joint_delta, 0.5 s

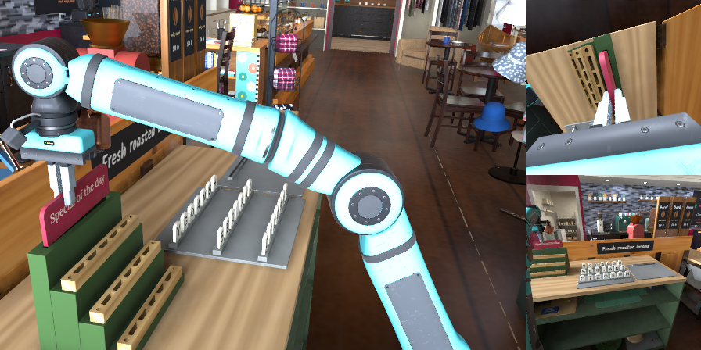R joints -35 22 53 -2 106 101, 704 444 257, 1 -3 -100, 91 41 0, 7. Base. Camera -20 912 624, 52 -77 -36, -82 -57 5

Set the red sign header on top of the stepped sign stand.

R505492526515479499493 B500500500
